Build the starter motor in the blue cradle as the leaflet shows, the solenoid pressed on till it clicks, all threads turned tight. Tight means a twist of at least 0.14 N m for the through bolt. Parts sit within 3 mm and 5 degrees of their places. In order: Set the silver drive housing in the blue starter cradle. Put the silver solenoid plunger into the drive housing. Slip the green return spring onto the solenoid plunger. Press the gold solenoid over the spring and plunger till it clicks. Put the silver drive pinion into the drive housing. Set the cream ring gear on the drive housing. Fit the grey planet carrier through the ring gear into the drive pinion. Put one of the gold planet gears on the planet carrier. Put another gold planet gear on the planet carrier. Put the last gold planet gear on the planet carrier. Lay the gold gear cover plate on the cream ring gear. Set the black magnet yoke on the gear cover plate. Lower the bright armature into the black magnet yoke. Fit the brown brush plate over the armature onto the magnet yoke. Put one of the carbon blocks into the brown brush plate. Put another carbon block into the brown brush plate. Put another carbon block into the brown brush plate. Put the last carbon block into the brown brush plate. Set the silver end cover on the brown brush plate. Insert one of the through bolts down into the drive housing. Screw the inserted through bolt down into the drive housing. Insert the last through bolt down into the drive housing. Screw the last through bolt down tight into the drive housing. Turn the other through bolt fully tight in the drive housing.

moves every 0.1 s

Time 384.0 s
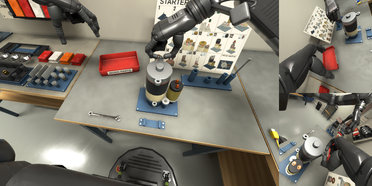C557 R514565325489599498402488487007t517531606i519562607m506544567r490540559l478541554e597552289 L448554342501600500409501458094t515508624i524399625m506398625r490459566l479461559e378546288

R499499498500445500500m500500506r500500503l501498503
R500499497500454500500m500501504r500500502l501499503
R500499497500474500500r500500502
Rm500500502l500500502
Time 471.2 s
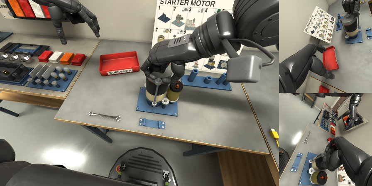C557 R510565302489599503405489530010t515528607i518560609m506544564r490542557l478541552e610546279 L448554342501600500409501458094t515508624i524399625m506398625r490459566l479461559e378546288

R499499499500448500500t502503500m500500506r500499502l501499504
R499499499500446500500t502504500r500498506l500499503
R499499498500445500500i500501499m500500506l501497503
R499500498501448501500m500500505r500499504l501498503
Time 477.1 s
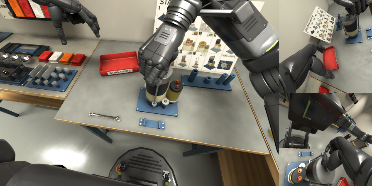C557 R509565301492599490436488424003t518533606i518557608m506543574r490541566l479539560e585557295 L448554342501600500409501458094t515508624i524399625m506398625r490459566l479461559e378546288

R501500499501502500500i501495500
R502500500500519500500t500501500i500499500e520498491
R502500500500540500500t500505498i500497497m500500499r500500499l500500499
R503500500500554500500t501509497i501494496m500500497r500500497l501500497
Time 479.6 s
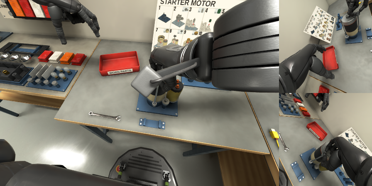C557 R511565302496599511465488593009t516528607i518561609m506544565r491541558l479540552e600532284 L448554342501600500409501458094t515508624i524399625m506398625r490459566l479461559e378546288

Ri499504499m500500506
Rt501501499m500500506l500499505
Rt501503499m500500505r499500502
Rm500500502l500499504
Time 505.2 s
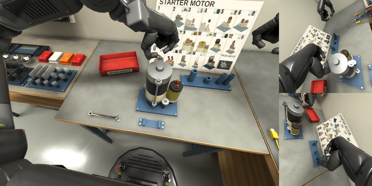C557 R585554318500600500437500578008t517530606i518564608m506543574r490541566l479539560e631548243 L513559322511599505411512457008t518470606i518437608m506457574r490459566l479461560e408531311

L500500508500480500500
L500501507500481500500
L500504506500482500500
L499505504501484500500e509490500
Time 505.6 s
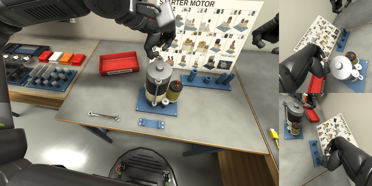C557 R585554318500600500437500578008t517530606i518564608m506543574r490541566l479539560e631548243 L513560326509599508425512435008t518470606i518437608m506457574r490459566l479461560e411527311

L499505502501488500500
L499504500500492500500
hold
hold
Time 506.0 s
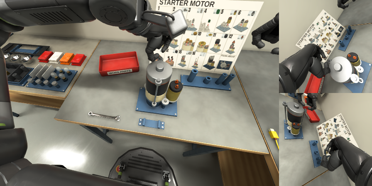C557 R585555318500600500437500578008t517530606i518564608m506543574r490541566l479539560e631548244 L513562326508599509432512428008t518470606i518437608m506457574r490459566l479461560e413526311

hold
L500502498500499499500
L501505497500498499500
L501506498500498500500
L500505499501498500500
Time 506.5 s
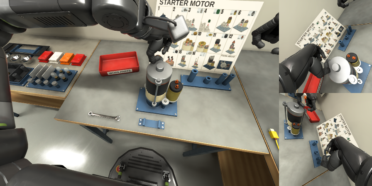C557 R585555318500600500437500578008t517530606i518564608m506543574r490541566l479539560e631548244 L514564326508599509433512426008t518470606i518437608m506457574r490459566l479461560e414526311

hold
L498501499500499500500
hold
L499499499
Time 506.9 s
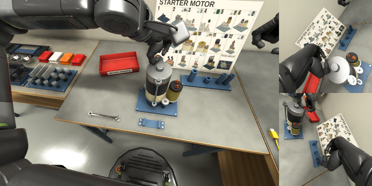C557 R585555318500600500437500578008t517530606i518564608m506543574r490541566l479539560e631548244 L514565326508599509435512425008t518470606i518437608m506457574r490459566l479461560e415526312

hold
L499499499t500495500i501505500
L499501500
L499502499500499500500
L498501499500497500500t500498500i500505500
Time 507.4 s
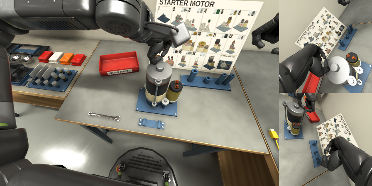C557 R585555318500600500437500578008t517530606i518564608m506543574r490541566l479539560e631548244 L514566326508599509435512425001t518465606i519441608m506457574r490459566l479461560e415526312

L499501499t500504500i500505500
L499502499t500504501i500505500
L499503499500501500500t500497498i501504497m500500499r500500499l500500499
L498502499500503500500t501490496i502508494m500500497r500500497l501500497
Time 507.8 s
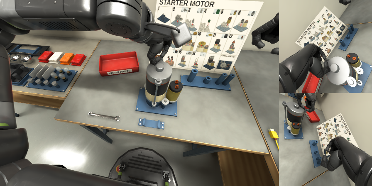C557 R585555318500600500437500578008t517530606i518564608m506543574r490541566l479539560e631548244 L514566326508599510436512424000t518466605i519444607m506457574r490459566l478461559e415526312

L499502498500513500500t502485493i503512491
L499502499500529500500t501487494m500500497r500500497
L500502499499541500500t501486494i503514492m500500497r500500497l501500497
L500502499500545500500t501487494m500500497
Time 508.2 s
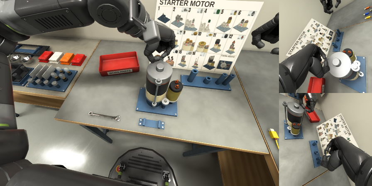C557 R585555318500600500437500578008t517530606i518564608m506543574r490541566l479539560e631548244 L514566326510599505411512456000t518464605i519444607m506456570r491460562l479461556e410533312

L501502499500545500500m500500497r500500497
L501502499500547500500i503515491m500500497r499500497l500500498
L501503498500549500500
L501503498500550499500t500487493m500500497r500499497l500500498
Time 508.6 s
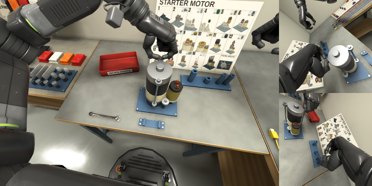C557 R585555318500600500437500578008t517530606i518564608m506543574r490541566l479539560e631548243 L515566326511599498403511519000t519464605i519444608m506456567r490460559l479461553e414543315

L501503497500553499500
L500503496500555500500m500500497r500499498l500499499
L500503496500555500500
L500502496499542500500e546499506
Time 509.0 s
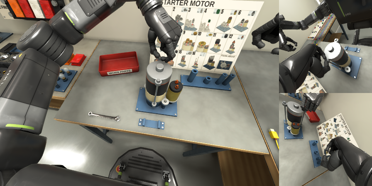C557 R585555318500600500437500578008t517530606i518564608m506543574r490541566l479539560e631548243 L515566325508599492434512575000t520465605i519443608m506456564r490459557l479460552e433548320

L499502497499521500500m500499499r500499499l500499499
hold
hold
Lr499499499l500499499
Lt499490495i502511494
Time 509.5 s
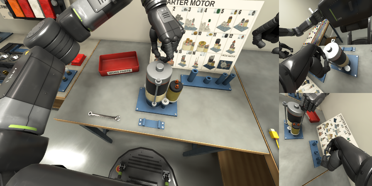C557 R585554318500600500437500578008t517530606i518564608m506543574r490541566l479539560e631548243 L515566324506599489449512585001t520465605i519444608m506455563r490458556l478459551e439547321

L499500498500500500500t500497499i501503499r500499500l500500501
L499498498500499500500t500501500i499500500r501501501l500501501
Lt500502500i498498500
L499498499500494499500t501502500i499497500
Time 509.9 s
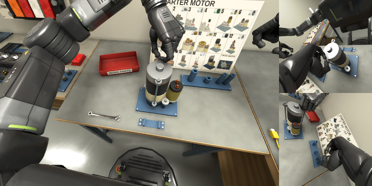C557 R585554318500600500437500578008t517530606i518564608m506543574r490541566l479539560e631548243 L515565324506599489448512585002t519466606i519443608m506455563r491458557l478459552e438547321

L499499500501475499500t501503500i500497500
L498499501501455500500t501504500i500496500
L496499500500445500500t500503500e444493488
L496498500500443499500t498500500i499497500m500501505r499500503l501500501e446484484
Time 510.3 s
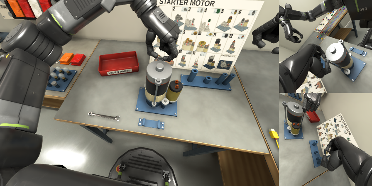C557 R585554318500600500437500578008t517530606i518564608m506543574r490541566l479539560e631548243 L515565325509599495413511547008t520470606i519439608m506455563r491458557l478459552e423547318

L498498500500447499500m500501506r499501504l501502503e457475483
L499498499500451499500m500500507l501501505
L499498499500454499500m500500506r500501506e480467485
L498498499500455499500t499500501m500500505l500500502
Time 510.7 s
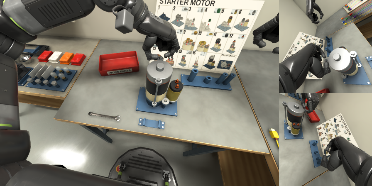C557 R585554318500600500437500578008t517530606i518564608m506543574r490541566l479539560e631548243 L515565325511599503403511479008t518469606i518437608m506456570r490460562l479460556e409535312

L497498499500459499500r500500504l500500502
L498499499501474499500m500500502
L499499500501488499500r500500501l500500502
L499499501500497500500
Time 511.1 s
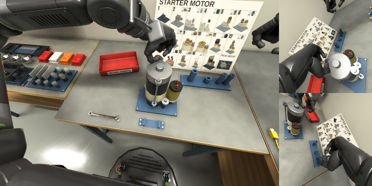C557 R585554318500600500437500578008t517530606i518564608m506543574r490541566l479539560e631548244 L514565326510599508418513444008t518469607i518437608m506457574r490460566l478461558e410528310

Ll500500501
L499499499l501500501
L499500498500497500500t500495500i501506500
L499501498500492500500
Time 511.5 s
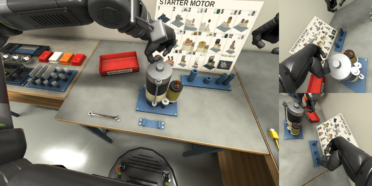C557 R585554318500600500437500578008t517530606i518564608m506543574r490541566l479539560e631548243 L514565326510599507419512442006t518469607i518438608m506457574r490460566l479461559e411527310

L499501498500490500500
L498501499500491500500t500502500i500506500
L499503499i500503500
L499506499t502493496i502509494m500500499r500500499l500500499
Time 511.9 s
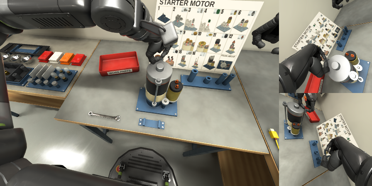C557 R585554318500600500437500578008t517530606i518564608m506543574r490541566l479539560e631548244 L514566326509599509427513433001t517467606i518444609m506457574r490460566l479461559e412526311

L498508499500501500500t503482490i504516488m500500497r500500497l500500497
L498508499499503500500t504475485i505522482
L499507499499512501500t504477486m500500497r500500497
L499507499499527501500t504476485i506524482m500500497r500500497l501499498e489515501
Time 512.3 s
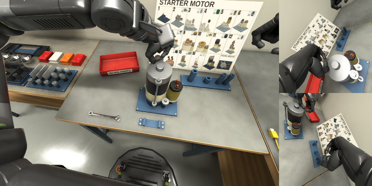C557 R585555318500600500437500578008t517530606i518564608m506543574r490541566l479539560e631548244 L514566326510599508422513438000t517464604i519444607m507456571r490460563l479461557e411528311

L500507498500539501500t503478486i505523483m500500497l501499498
L501506498500543500500m500500497r500500497l500499498e497534508
L501507498500545501500e508540513
L501507497500547501500m500500497r500499497l500500498e519538515
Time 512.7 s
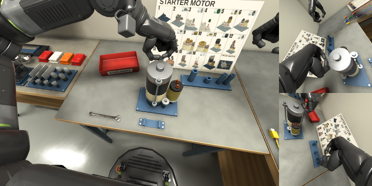C557 R585554318500600500437500578008t517530606i518564608m506543574r490541566l479539560e632548244 L515566326512599502401513489000t519463604i519444607m507456567r490460560l479459554e410538313

L501507497499549501500e528529515
L501507497499550501500m500500497r500499498l500499498
L500507496499546500500
L499507496500529500500m500499498r499499498l500499498
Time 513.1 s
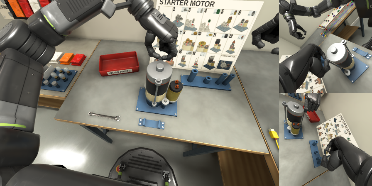C557 R585555318500600500437500578008t517530606i518564608m506543574r490541566l479539560e631548243 L515566326511599495412512545000t521463604i519444607m507456565r490459558l479459552e423547319

Lt500478485i506524482
L498507496500504501500
Lr500498499
Lt500478486i505523483r500499500
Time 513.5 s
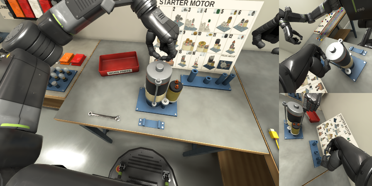C557 R585554318500600500437500578008t517530606i518564608m506543574r490541566l479539560e631548243 L515566325511599493421513560000t522463605i519444607m507455563r490458556l478458551e426548319

L498504496500500501500t499489494i502512493
L498499497t500501500i500501500r500501500
L498497497499500501500i499499500
Lt501502500i497498500
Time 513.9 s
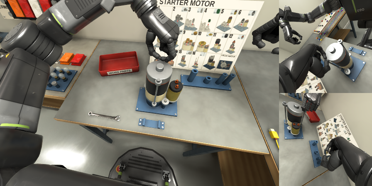C557 R585554318500600500437500578008t517530606i518564608m506543574r490541566l479539560e631548243 L515566325510599493420512559000t520465605i520444608m507455563r490458556l478458551e426547319

L499498499500489500500t502502499i499497500
L498498500500473500500t502503500i499496500e474492493
L497498500500462500500t502504500
L496498500500459499500
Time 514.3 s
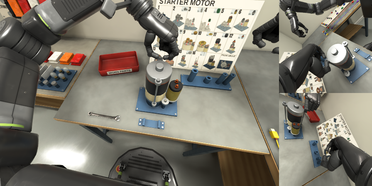C557 R585554318500600500437500578008t517530606i518564608m506543574r490541566l479539560e631548243 L515565325511599496408511538004t520467606i518440608m507455563r490458556l478458551e417544317

L496498499500458499500t503504499
L497499499500458499500t499500500i500498500m500501504r500501503l500500502e480475487
L499498499500468499500t497499500m500500506l500501503
L500498500500485499500t496499501m500500506r500501507l501502506
